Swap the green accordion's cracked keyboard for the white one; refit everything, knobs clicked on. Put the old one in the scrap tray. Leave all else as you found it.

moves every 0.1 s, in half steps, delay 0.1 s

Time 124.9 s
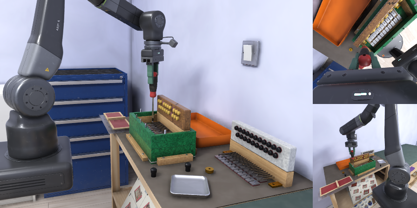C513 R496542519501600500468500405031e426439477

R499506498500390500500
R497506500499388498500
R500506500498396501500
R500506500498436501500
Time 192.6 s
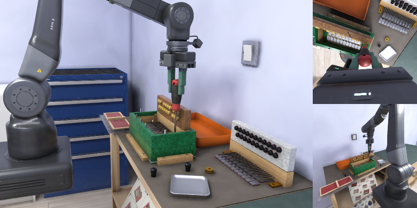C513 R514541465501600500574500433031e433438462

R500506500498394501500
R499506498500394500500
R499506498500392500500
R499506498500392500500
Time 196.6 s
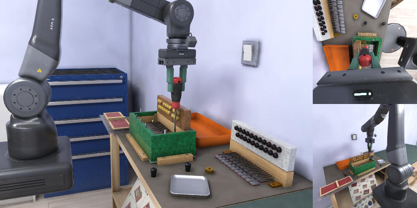C513 R514540465500600500406500466031e432438462

R497508500500562500500
R497516500500514500500
R500512500500458500500
R496506498502416499500
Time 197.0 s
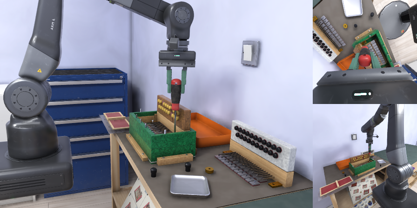C513 R514541465500600500401500512031e433439462

R496506498502398499500
R497506500500394500500
R498506501498392501500
R498506501498392501500
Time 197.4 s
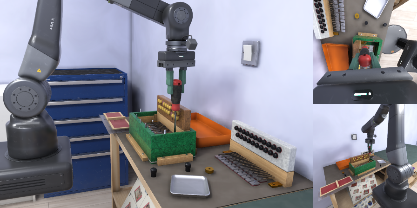C513 R514541464501600500412501452031e432438462

R500506497501392502500
R500506497501392502500
R498506501498394501500
R497506502497394500500
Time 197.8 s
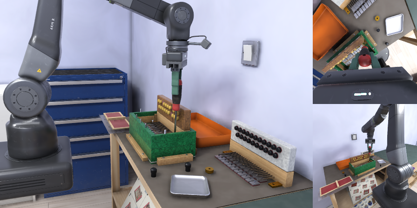C513 R514541464500600501484501401031e433438462

R498506501498392501500
R498506501498392501500
R498506501498392501500
R499506498500392500500
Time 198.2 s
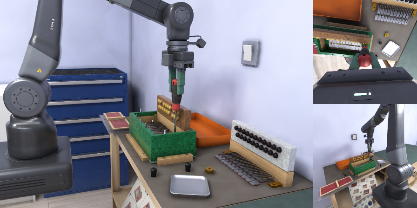C513 R514541465501600500559500420031e433438462

R498506497500394500500
R500506500498394501500
R500506500498392501500
R501506502498392501500
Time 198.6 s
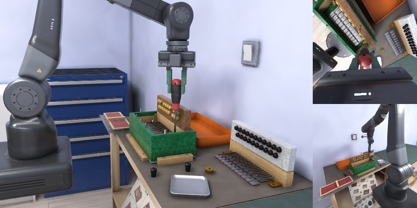C513 R514541465500600501599500487031e433439462

R496506501499394498500
R496506501499392498500
R499506498500392500500
R500506500498392501500
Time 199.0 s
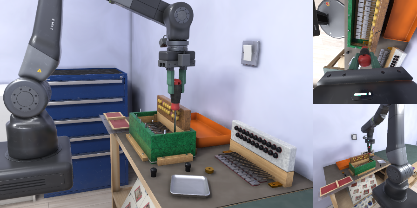C513 R514541465500600500584499554031e433438462

R499506498500394500500
R496506501499400498500
R496506501499436498500
R498506501
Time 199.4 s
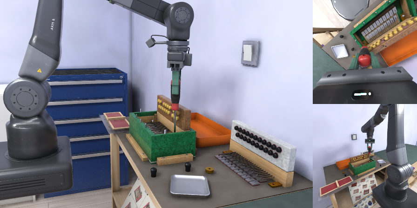C513 R514541465500600500512500599031e433438462

hold
hold
R498496501
R500488500500506500500
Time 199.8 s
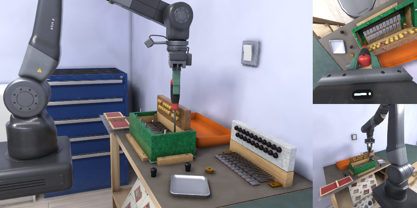C513 R514541465500600500502500600031e432438462

R500488500500544500500
R500494500500584500500
R498498501500600500500
R499498498500604500500
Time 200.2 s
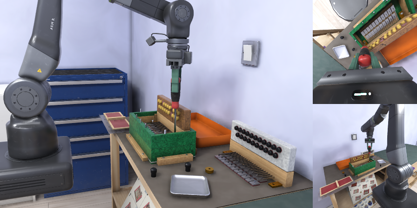C513 R514540465500600500535500594031e432438462

R499498498500606500500
R499498498500606500500
R499498498500604500500
R499498498500604500500
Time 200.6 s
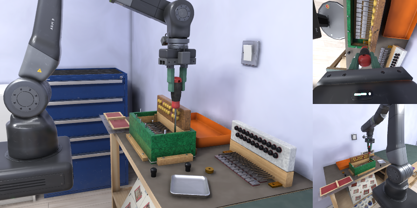C513 R514540465500600500592500540031e432438462

R499500498500604500500
R497500500500606500500
R497498500500606500500
R497498500500604500500
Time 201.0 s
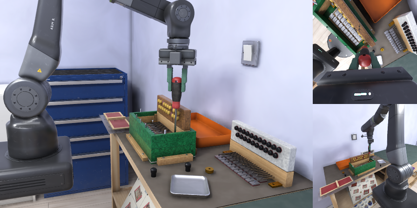C513 R514540465500600500593500462031e432438462

R499498498500604500500
R499498498500606500500
R497498500500606500500
R497500500500604500500
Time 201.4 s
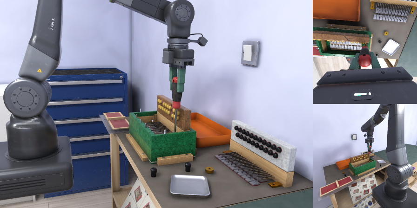C513 R514540464500600500538500407031e432438462

R497500500500604500500
R497498500500606500500
R497498500500606500500
R496498498502606499500
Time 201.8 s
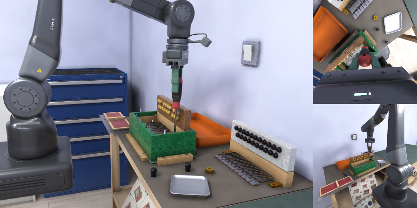C513 R514540464500600500459500409031e432438462

R496498498502604499500
R496498501500604500500
R498498504498606501500
R498500501500598500500
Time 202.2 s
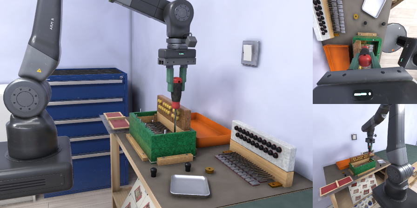C513 R514540464500600501406500466031e432438461

R500508500500560500500
R497516500500514500500
R496512501499458498500
R497506500500416500500
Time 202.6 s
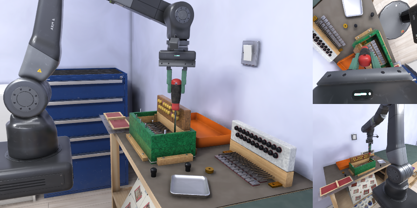C513 R514541464500600500401500510031e433438462

R499506498500398500500
R499506498500394500500
R499506498500392500500
R500506500498392501500
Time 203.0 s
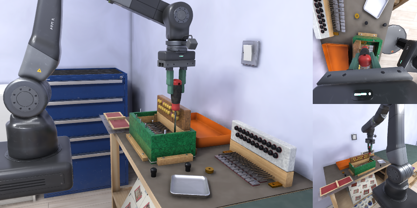C513 R514541464501600500417501444031e432438462

R501506502498392501500
R501506502498392501500
R499506498500394500500
R499506498500394500500
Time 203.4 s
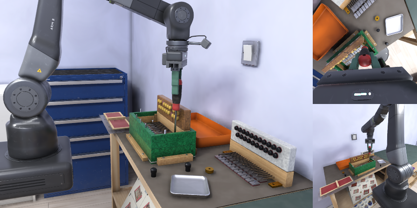C513 R514541464500600500484500401031e433439462

R499506498500392500500
R501506502498392501500
R501506502498392501500
R497506502499392498500
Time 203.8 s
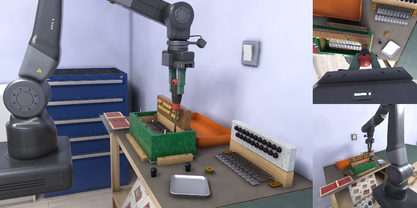C513 R514541464500600501551501414031e433439462

R497506502499394498500
R497506500500394500500
R500506503498392501500
R497506500500392500500
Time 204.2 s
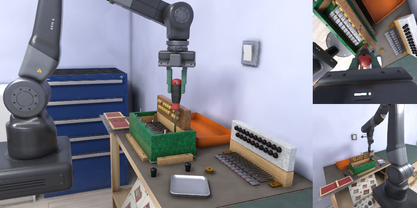C513 R514541465500600500599500487031e433439462

R497504500500392500500
R497504500500392500500
R500504503498392501500
R497504500500394500500
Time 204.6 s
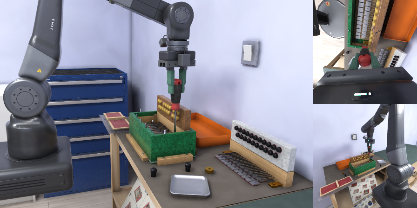C513 R514541465500600501578499562031e433438462

R497504500500394500500
R497504500500400500500
R497504500500436500500
hold
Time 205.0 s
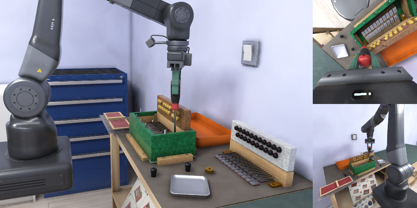C513 R514541465500600500512500599031e433439462

hold
hold
R497488500500506500500
R497468500500512500500
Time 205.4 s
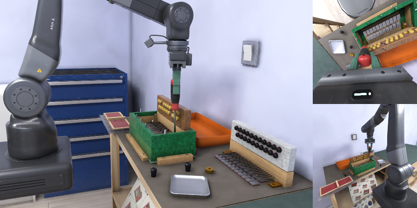C513 R514541465500600501503499600031e432438462

R498448501500510500500
R493436505
R477422516499498496500
R460412533499494491500
